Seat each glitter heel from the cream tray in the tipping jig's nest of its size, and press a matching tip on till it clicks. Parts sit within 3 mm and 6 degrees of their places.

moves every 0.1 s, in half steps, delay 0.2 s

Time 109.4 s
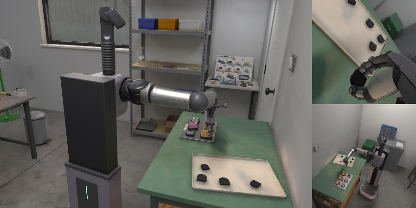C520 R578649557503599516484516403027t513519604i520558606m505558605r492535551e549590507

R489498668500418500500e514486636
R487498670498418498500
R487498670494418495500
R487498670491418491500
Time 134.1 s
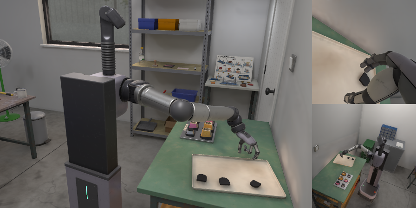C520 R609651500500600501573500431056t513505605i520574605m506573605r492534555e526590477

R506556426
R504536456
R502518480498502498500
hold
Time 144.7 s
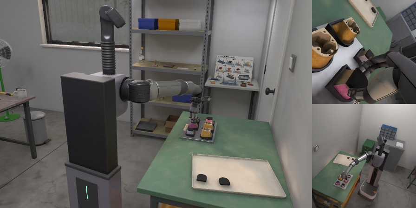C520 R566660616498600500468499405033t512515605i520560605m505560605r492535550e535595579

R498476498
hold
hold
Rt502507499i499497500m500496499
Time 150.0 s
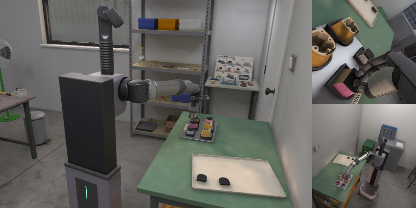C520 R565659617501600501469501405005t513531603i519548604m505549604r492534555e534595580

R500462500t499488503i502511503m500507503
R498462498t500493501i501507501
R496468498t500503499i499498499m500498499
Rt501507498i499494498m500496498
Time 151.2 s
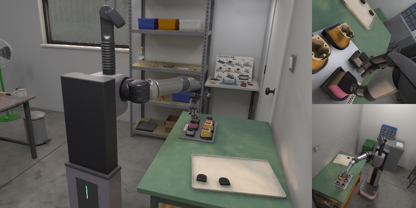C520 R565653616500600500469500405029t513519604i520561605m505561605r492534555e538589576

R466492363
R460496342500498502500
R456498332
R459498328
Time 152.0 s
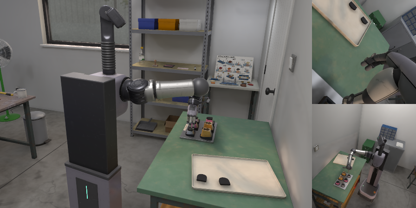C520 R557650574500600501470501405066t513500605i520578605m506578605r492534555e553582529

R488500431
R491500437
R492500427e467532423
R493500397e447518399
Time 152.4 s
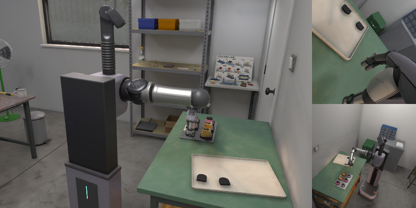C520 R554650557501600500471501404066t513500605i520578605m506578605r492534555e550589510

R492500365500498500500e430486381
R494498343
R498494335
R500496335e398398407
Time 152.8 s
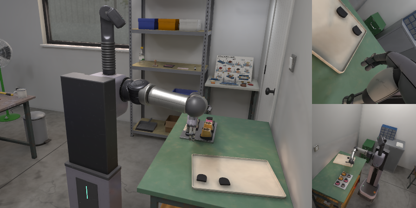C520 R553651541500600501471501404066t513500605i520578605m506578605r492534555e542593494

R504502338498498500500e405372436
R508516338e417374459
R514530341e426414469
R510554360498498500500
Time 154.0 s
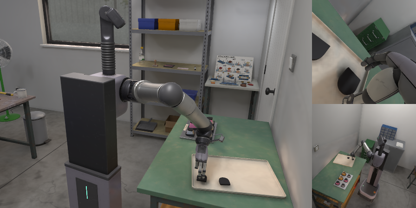C520 R555664484500600500473500404066t513500605i520578605m506578605r492534555e515572472

hold
R500498504
R499500506
hold
R499500506
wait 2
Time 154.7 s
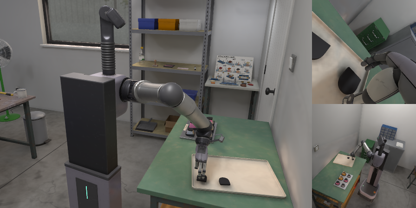C520 R555664484500600500473500404066t513500605i520578605m506578605r492534555e516573472

hold
R500510502t500505500i500494500m500495500
R502522500
R502532500i500494500m500495500
R502536500t500504500i500495500m500495500
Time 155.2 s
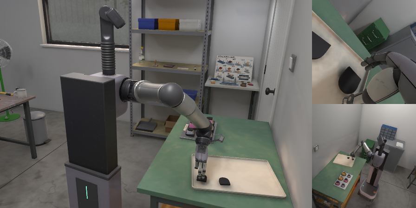C520 R555664484500600500473500404065t513500605i520578605m506578605r492534555e516573472

R500530502t500504500i500494500m500495500
R500520502t500504500i500495500m500495500
R500510502t500504500i500495500m500495500
Rt500504500i500495500m500495500
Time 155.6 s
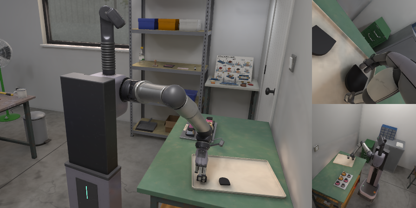C520 R556670484500600500473500404053t513506605i520570605m505572605r492534555e519575474

Rt500504500i500495500m500495500
Rt500499500i499500500m500495500
Rt500504500i499499500m500499500
Rt500506500r500500498
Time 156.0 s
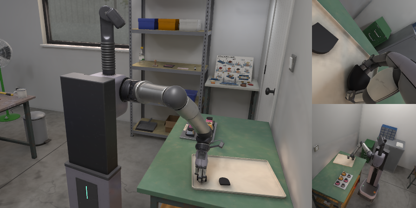C520 R556672484500600500473500404044t513509605i520564605m505565605r492534555e520576474

Rt500508500i500497500m500499500
Rm500497499r500500497
Ri500496500
Rt500505499r500500498
R498494502r500501498
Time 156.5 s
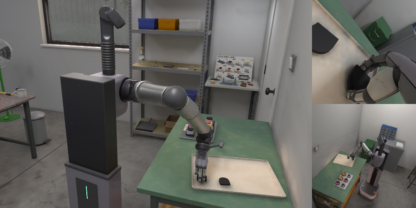C520 R556672484500600500473500404041t513511605i520564606m505565606r492534553e520576474

R500484504
R503464510500496500500
R510440525500492500500
R520420550498480500500
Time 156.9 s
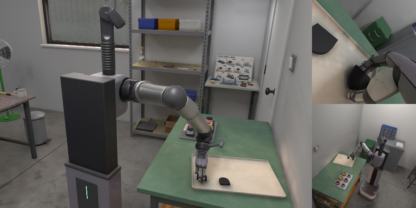C520 R556671484500600500473500404040t512511604i520563606m506564605r492535551e519576474

R533406579498470500500
R547412608498456500500
R557428633500446500500
R561452652500438500500
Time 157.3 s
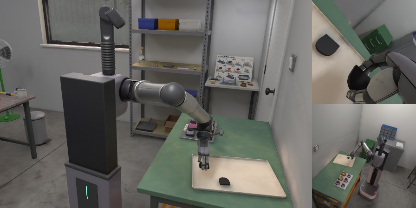C520 R559658492500600500484500401040t512511604i520563606m506564605r492535551e518573473

R560472660500434500500e587528564
R556488663500434500500
R550496663500434500500
R542498664500434500500t501504500
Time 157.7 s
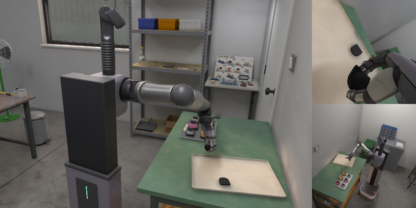C520 R568650513500600500514500401040t512511604i520563606m506564605r492535551e528575480

R536498662500434498500
R528498663500432498500
R522498661500434498500
R516498660500434500500
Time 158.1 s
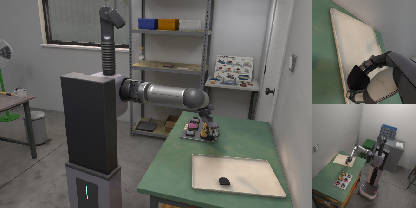C520 R577650543500600499553499415040t513511604i520563606m506564605r492535551e541583493

R510498657500434500500
R505498647502438500500
R501498629502446500500
R499500600502458498500
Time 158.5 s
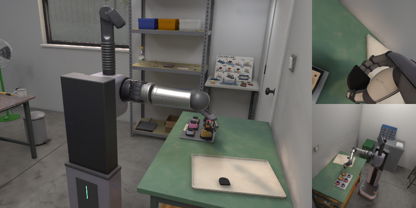C520 R580650565500600499578499437040t513511604i520563606m506564605r492535551e549590508

R498506572500470498500
R498506544500482498500
hold
hold
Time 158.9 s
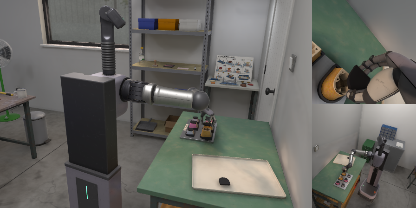C520 R580651585500600499592499461040t513511604i520563606m506564605r492535551e552594519

R498500502
hold
hold
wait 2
R498498498
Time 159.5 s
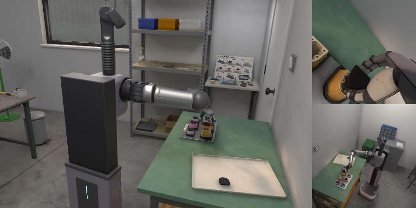C520 R580651587501600500593499463040t513511604i520563606m506564605r492535551e552594521

R498498496
hold
hold
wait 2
R498508500504498498500
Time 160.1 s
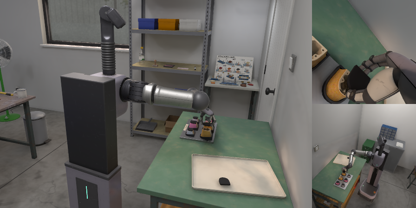C520 R580651586500600500593499463040t513511604i520563606m506564605r492535551e552594520

R498518500506496497500
R496528498506496497500
R498528498
R498522500502498498500
R498516500
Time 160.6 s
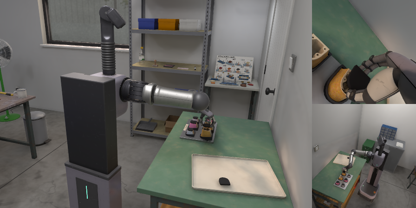C520 R580654586502600502594499465040t513511604i520563606m506564605r492535551e552594519

hold
hold
hold
Rt500504500i500497499m500498500
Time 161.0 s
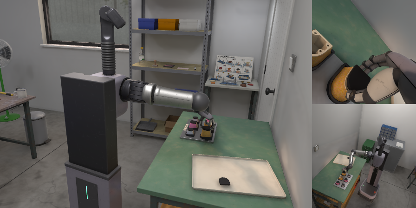C520 R580657586502600503594499466042t513510604i520564606m506565605r492535551e552595519

R498498502t500501500i500499500m500499500
Rt500499500i500501500m500501500
Rt500498500i500502500m500502500
Rt500497500i500503500m500503500
Rt500496500i500504500m500504500
Rt500493500i500510500m500509500r500499502
R498494500t500496500r500499503
R496480500498500502500r500499504
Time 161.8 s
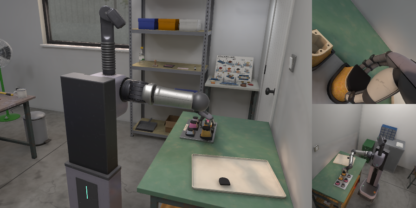C520 R580657586502600503594499466048t513507605i520567606m506568605r492535551e552595519

R494466501494500503500r500500503
R494468501
hold
R498492500498500502500
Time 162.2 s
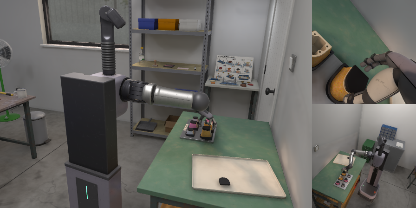C520 R580655586502600502594499466061t513502605i520576606m506576605r492534554e552595519

hold
R498498500
hold
Rt500509500i500493500m500492500
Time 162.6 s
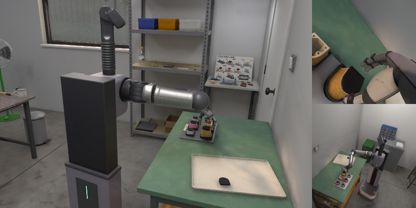C520 R579652586500600500594500466061t513502604i520576606m506576605r492534555e552594520

R498500500t500512500i500490500m500488500
R498502500t500512500i500490500m500488500
Rt500511500i500489500m500488500
Rt500510500i500487500m500487500
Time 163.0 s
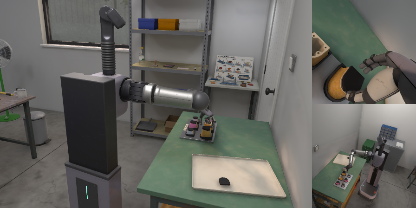C520 R579652586500600500594500466049t513509605i520571606m506570606r492534555e552594520

Rt500510500i500487500m500492500
R498500502t500508500i500493500m500494500
Rt500504500i500496500
R498500500t500499499i499498499
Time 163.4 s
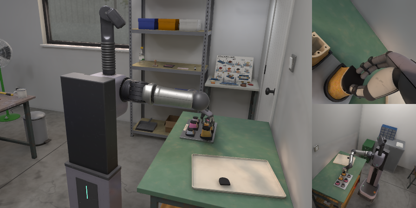C520 R579653586500600500594500466022t513521605i520556606m506555606r492534555e552594520

R498500500t500506498i499495498m499495498
Rt499502500i500499500m500499500
R498500500
Ri500502501
R498500500i500501500m500501500e498508498
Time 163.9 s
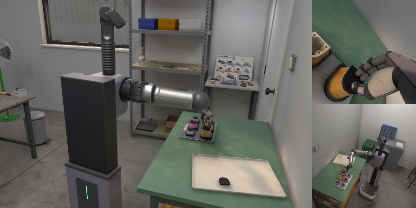C520 R579653586500600500594500466011t513526604i520550605m505551605r492534555e552594520

R498504500
R498512500
R498520502
R498530502
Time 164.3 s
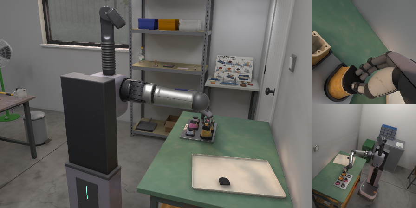C520 R579654586500600500594500466013t512527605i520552605m505552605r492534555e552595520

R498540502
R498544502t501500500
R498544500
hold
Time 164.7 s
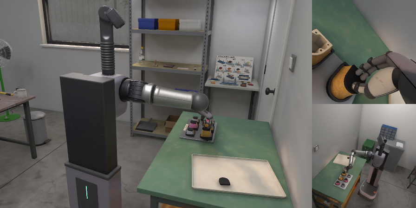C520 R579656586501600501594499465012t512527604i520552605m505552605r492534555e552596520

R500532500
R500514500t502498501
R500494500
R500472500
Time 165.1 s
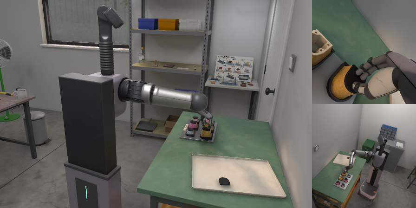C520 R579656586501600501594499465012t512528604i520552605m505552605r492534555e552596520

R498462500t502498501
R496464502
Rt500501500
R498492500t499501500
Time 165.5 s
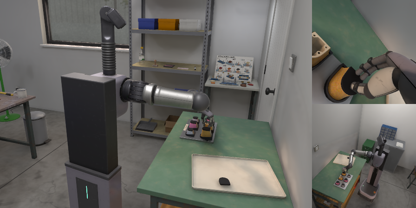C520 R579652586500600500594500466014t513525605i520552605m505552605r492534555e552595519

hold
hold
R499494490500504500500t500497500i500504500m500504500
R498492474500510500500t500488500i500512500m500512500
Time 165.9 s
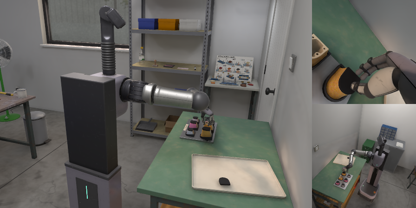C520 R579651586500600500594500466013t513526605i520552605m505552605r492534555e552594519

R497492444500520500500t500480500i500520500m500520500
R498496413500528500500t500477500i500522500m500522500
R496498379500540500500
R497498355500548500500t500491499
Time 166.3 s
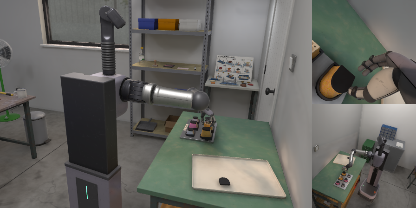C520 R579650581500600500591500460042t513513605i520567606m506567606r492534555e552593517

R496498339500554500500
R497498331500556500500e446450401
R497498329500556500500e440444406
R497498329498558500500e435444414
